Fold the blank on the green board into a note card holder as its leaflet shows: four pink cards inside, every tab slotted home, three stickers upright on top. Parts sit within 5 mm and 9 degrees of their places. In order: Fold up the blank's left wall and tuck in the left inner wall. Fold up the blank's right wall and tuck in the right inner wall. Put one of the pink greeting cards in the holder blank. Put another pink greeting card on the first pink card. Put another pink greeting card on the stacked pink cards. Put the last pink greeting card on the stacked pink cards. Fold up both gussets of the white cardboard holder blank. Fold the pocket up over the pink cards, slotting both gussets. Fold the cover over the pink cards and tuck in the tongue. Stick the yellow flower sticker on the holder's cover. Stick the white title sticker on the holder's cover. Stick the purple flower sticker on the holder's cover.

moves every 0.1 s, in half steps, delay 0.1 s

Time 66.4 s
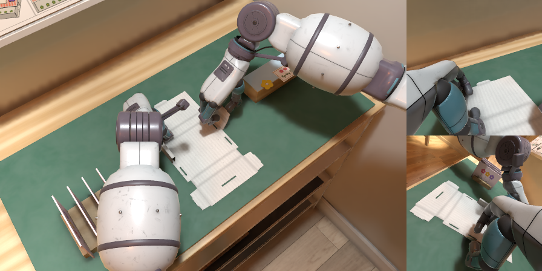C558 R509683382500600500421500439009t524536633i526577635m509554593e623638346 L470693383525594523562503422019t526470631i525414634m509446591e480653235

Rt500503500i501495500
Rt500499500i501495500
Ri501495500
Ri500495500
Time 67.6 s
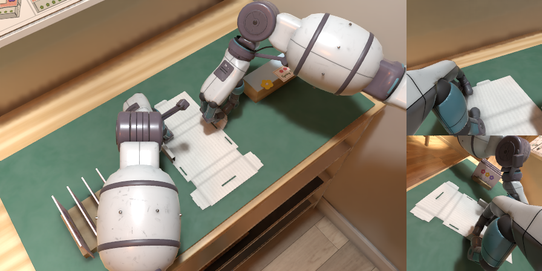C558 R509683382500600500421500439000t525546631i529564634m509554587e623638346 L470693383525594523562503422019t526470631i525414634m509446591e480653235

R500506504516500479500t502514493i503485491m500500496
R500508504523500469500m500500496
R502510505525500467500
R502512505525500467500m500501497
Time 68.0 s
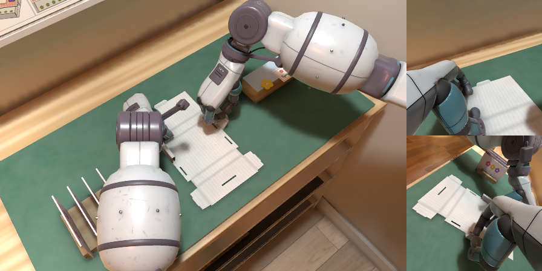C558 R510683383509599508421512440000t525546632i528563635m509554583e621636349 L470693383525594523562503422019t526470631i525414634m509446591e480653235

R503514503526500466500
R503510503521500472500t501507496i501492495m500500499
R503506503t500499500i500499500m500499502
Ri501500500m500499502
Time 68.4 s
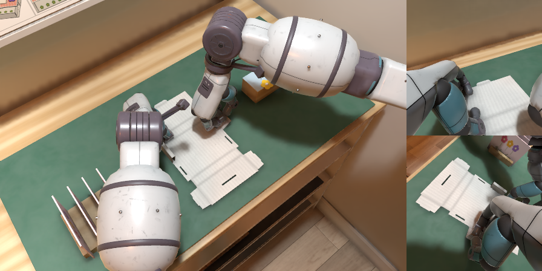C558 R511686384534590527428544446000t524546632i528564635m509555579e614632351 L470693383525594523562503422020t526470631i525414634m509446591e480653235

hold
Rt500500499i500501500
Rt500499499
Rt500495500i499505500
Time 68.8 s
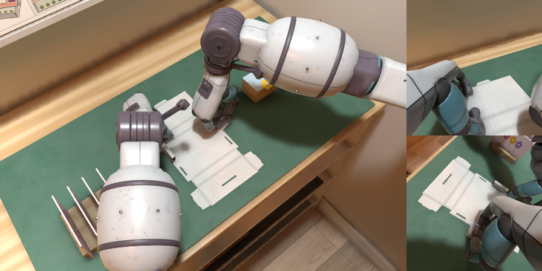C558 R512685384535589528429545446000t524544633i529565636m509554581e614632351 L470693383525594523562503422020t526470631i525414634m509446591e480653235

Rt500491500i498513499m500500506
Rt501488500i498515499m500500508
Rt500493501i498509500m500500508
Rm500501506
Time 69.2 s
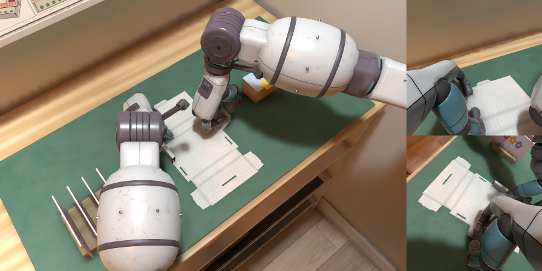C558 R512685384535589528429545446009t524535633i527576635m509553586e614632351 L470693383525594523562503422020t526470631i525414634m509446591e480653235

Rt500502500
Rt500502500m500501503
hold
Rt500501500
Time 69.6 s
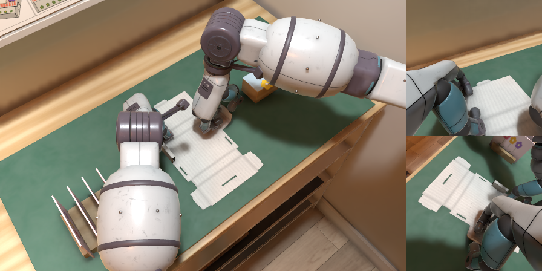C558 R512686384535589528429545446013t524534633i526580636m509554592e614632351 L470693383525594523562503422020t526470631i525414634m509446591e480653235

hold
R497506503497500503500t500498500i500502500
R492512508491500511500t500497501
R494514508481500524500t500496501i500503500
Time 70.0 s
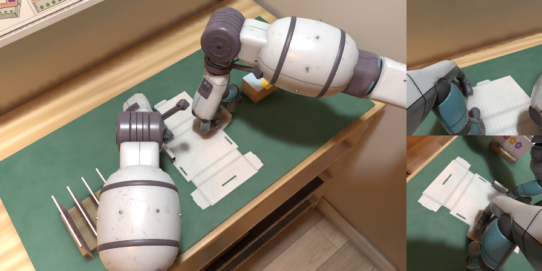C558 R512686384535590527428544446013t524534633i526580636m509555593e614632351 L470693383525594523562503422020t526470631i525414634m509446591e480653235

R498512505470500539500t500498500
R500508504472500538500t500500499
Rt500502499
R497502503496500505500
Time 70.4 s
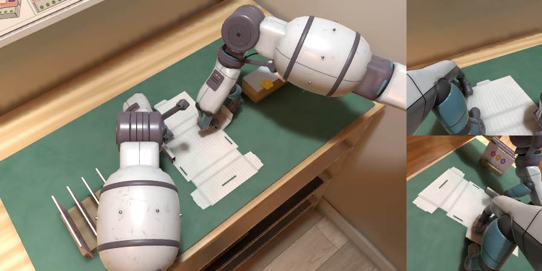C558 R510688384513599510421517440018t524531634i526583636m509555593e620636348 L470693383525594523562503422019t526470631i525414634m509446591e480653235

Rt500503500
R497504501500500500500t500502500
R499504502
hold
